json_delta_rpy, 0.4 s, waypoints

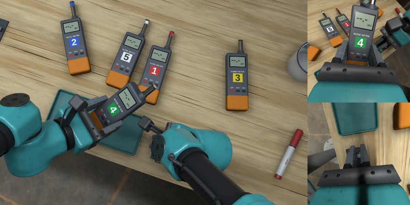R 578 8 32, 10 49 -87, 98 -20 0, 12. L 620 128 128, 54 -69 -49, -79 -61 0, 55. Camera 491 11 920, 21 2 -98, 11 -99 0

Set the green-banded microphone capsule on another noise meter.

{"right": {"position": {"x": 8.3, "y": -0.9, "z": 45.3}, "rotation": {"roll": 0.0, "pitch": 0.0, "yaw": -0.2}, "grip": 0.09}, "left": {"position": {"x": -0.4, "y": -0.2, "z": 0.1}, "rotation": {"roll": 0.3, "pitch": 0.0, "yaw": 0.2}, "grip": 0.48}}
